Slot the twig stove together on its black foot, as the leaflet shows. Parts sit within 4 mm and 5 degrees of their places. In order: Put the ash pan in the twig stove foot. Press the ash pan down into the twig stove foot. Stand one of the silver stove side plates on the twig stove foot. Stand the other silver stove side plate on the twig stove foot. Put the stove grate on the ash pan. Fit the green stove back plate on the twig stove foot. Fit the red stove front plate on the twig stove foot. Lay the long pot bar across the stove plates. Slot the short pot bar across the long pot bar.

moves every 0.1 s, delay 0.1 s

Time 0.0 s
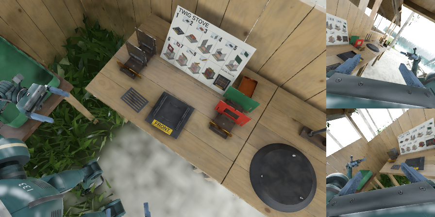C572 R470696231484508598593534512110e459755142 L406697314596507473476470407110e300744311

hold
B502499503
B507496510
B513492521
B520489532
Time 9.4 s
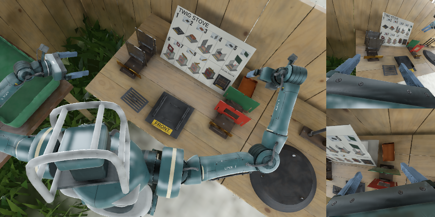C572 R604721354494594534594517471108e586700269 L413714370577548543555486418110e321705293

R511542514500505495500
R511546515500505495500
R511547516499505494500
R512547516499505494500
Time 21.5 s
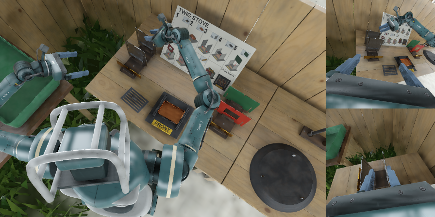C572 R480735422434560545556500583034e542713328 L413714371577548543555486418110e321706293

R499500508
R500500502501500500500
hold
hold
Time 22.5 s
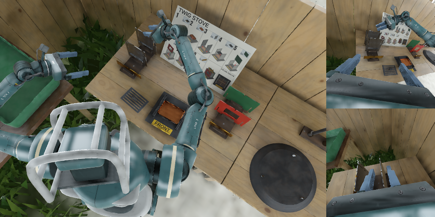C572 R478736427433558546556499583034e537713330 L413714370577548543555486418110e321706293

R494522505501500501500
R495518504
R497513503500500500500
R498507501
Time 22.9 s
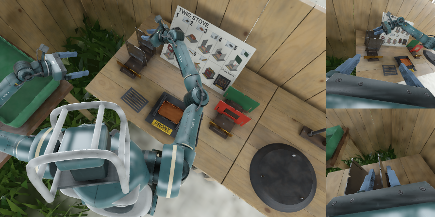C572 R475745429432557547556499583034e533718331 L413714371577548543555486418110e321706293

hold
hold
R500500500500500500466
R500500500
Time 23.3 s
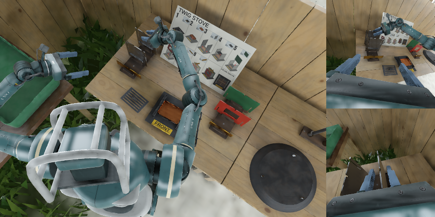C572 R475747429432557546556499583034e532718331 L413714370577548543555486418110e321706293

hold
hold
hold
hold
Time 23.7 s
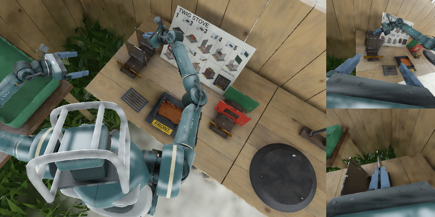C572 R475747429433557547556499583003e532718331 L413714371577548543555486418110e321706293

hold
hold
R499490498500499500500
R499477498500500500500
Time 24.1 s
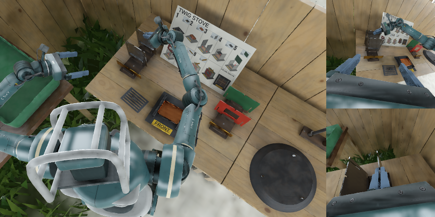C572 R475747429433557547556498583003e532718331 L413714371577548543555486418110e321706293

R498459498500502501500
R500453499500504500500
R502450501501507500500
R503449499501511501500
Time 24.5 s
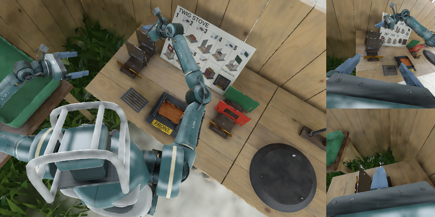C572 R475729429435557550560498580000e535711331 L413714370577548543555486418110e321706293

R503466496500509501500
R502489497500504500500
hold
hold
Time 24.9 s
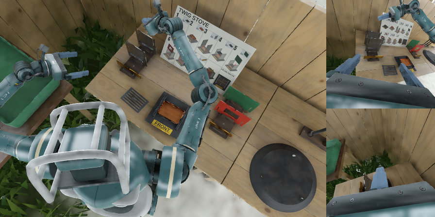C572 R476718428440557557568498573000e539703330 L413714370577548543555486418110e321706293

hold
R502510499500498500534
R504521499499495500500
R506528500499493500500
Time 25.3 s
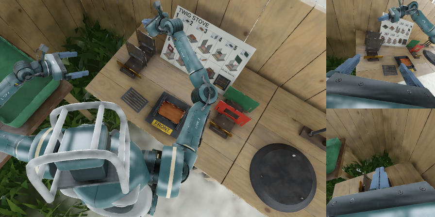C572 R476721428439557555566498575005e539705330 L413714370577548543555486418110e321706293

R506531500499492500500
R505526499499493500500
R503517499500495500500
R501508500
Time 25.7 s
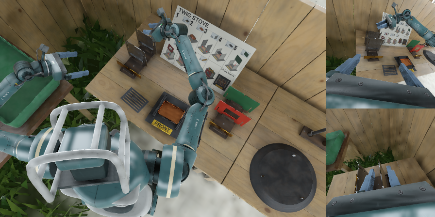C572 R479733427433557548558499582034e538711330 L413714371577548543555486418110e321706293

hold
R500500500
hold
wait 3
R498509501
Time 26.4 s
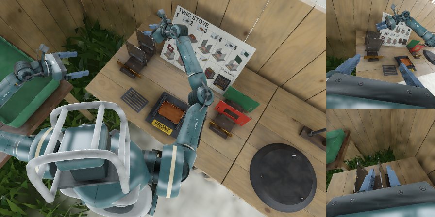C572 R479734427433557547557499582034e537712330 L413714370577548543555486418110e321706293

R495518503
R494524504
R494523504
R495519503
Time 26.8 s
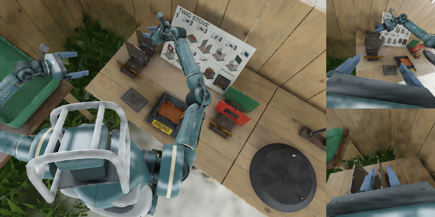C572 R477740429433557547557499582034e535715331 L413714371577548543555486418110e321706293

R497514503
R498508501
R499502500499500500500
hold
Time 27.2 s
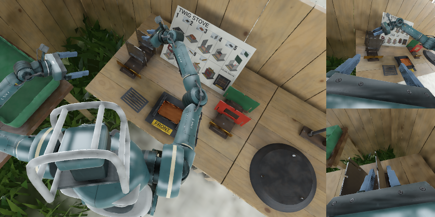C572 R475747430433557547557499582034e532718331 L413714371577548543555486418110e321706293

R500499500500500500466
hold
hold
hold
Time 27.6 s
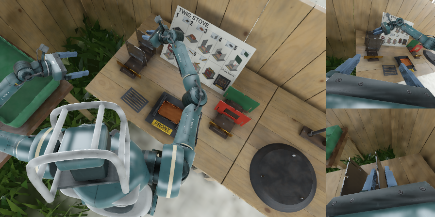C572 R475746430433557547557499582021e532718331 L413714370577548543555486418110e321706293

hold
hold
hold
hold
R500490500
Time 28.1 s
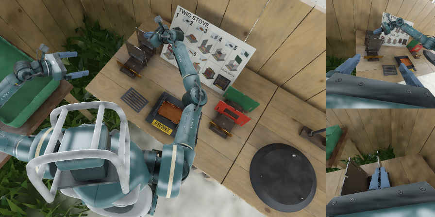C572 R475746430433557547557499582003e532718331 L413714370577548543555486418110e321706293

R500477500
R500459501501501501500
R501449500501504501500
R502445500501508501500
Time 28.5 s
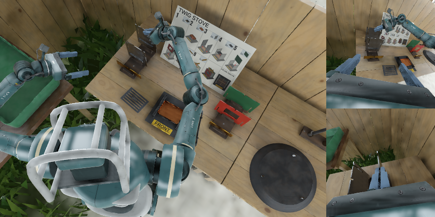C572 R475738430433558547557500582003e533713332 L413715371577548543555486418110e321706293

R502447499501511501500
R506455488501514501500
R509464474502516501500
R513477462501516501500
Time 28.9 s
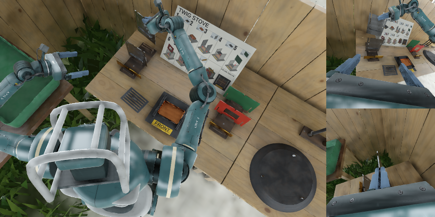C572 R477716428442557558570499571003e540702330 L413715371577548543555486418110e321706293

R513489454501515502500
R513499450501514502500
R513504450500514501500
R513511452500514501500
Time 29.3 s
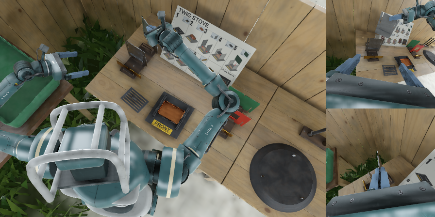C572 R483711409457555572585498552003e559696318 L413714371577548543555486418110e321706293

R512519455501515501500
R512528459501515501500
R511532463501514501500
R509532470500512501500
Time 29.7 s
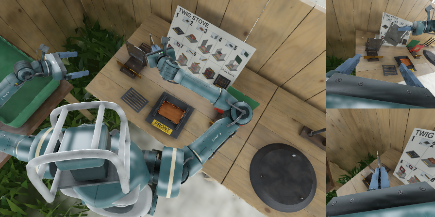C572 R490718389474553581595499532003e569699308 L413714371577548543555486418110e321706293

R507529478500510501500
R505522485500507501500
R503514490500505500500
R502507494
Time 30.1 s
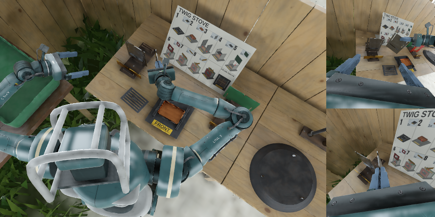C572 R493731379485552584598500517003e571707306 L413714371577548543555486418110e321706293

hold
hold
hold
B500501498
B498504490
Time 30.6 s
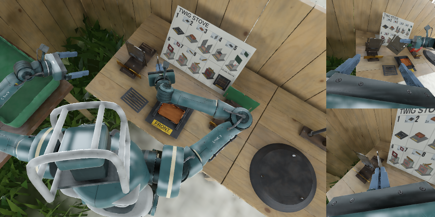C572 R494733377487553584599500515003e571708305 L413714371577548543555486418110e321706293

B496508477
B495513464
B493517454
B492521445
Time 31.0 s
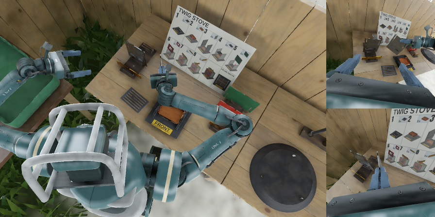C572 R498733373493553585600500509003e571708297 L417714372579548538550486414110e320706301

B491524437
B490526431
B490527427
B490528425
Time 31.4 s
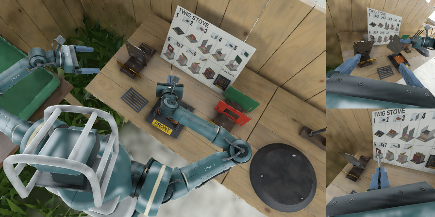C572 R509733360509553584599500490003e566708271 L429715374585548522532486406110e321706323

B490528425
B490527429
B491525434
B492522441
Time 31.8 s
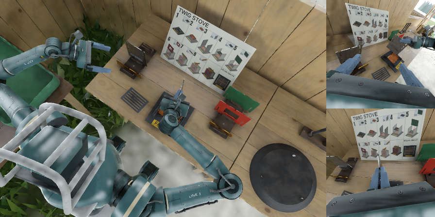C572 R518733342528553580595500467003e554708243 L444714374588548502510486402110e327706349

B493519448
B494515459
B495511471
B497506483
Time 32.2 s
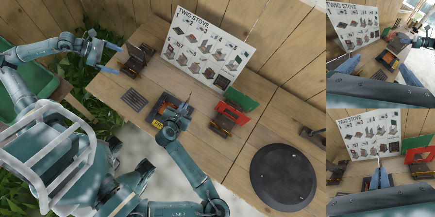C572 R523733329541553575588499453003e541708225 L454714372587548488494486401110e335706366

hold
hold
hold
hold
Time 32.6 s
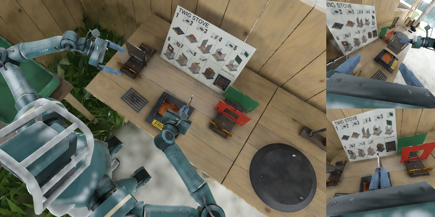C572 R523733326543553573587500450003e539708222 L456714371587548486491486401110e336706369

R499504498
R500508497500501500500
R500506497
hold
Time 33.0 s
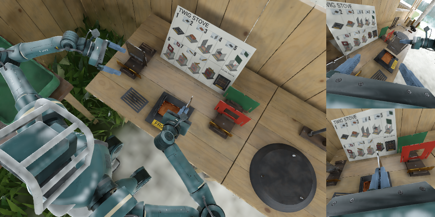C572 R523735325543553573586500449003e539709221 L456714371587548486491486401110e336706369

hold
hold
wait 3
R499504501501500499500
R499510501502501499500
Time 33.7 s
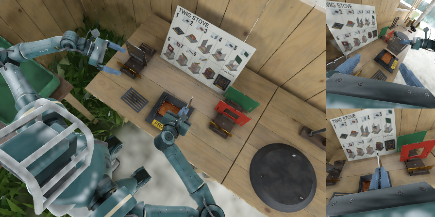C572 R523735325543553573586500449003e539709221 L456714371587548486491486401110e336706369

R499513500501501499500
R499511500
R500510500
R500510500
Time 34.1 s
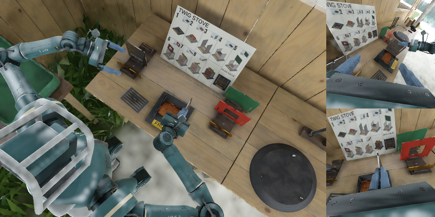C572 R523740326545551573586499448003e538713222 L456714371587548486491486401110e336706369

R500508499
R499506499
R498503497
R497500496
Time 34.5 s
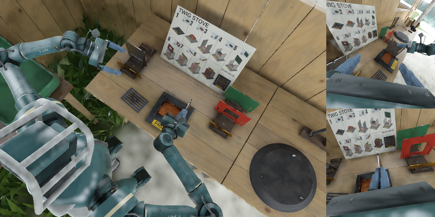C572 R523744325545552573586499448003e538715221 L456714371587548486491486401110e336706369

R499500498499500501500
R502501502498500502500
R503503505496500502500
R503504506496500502500e501494508
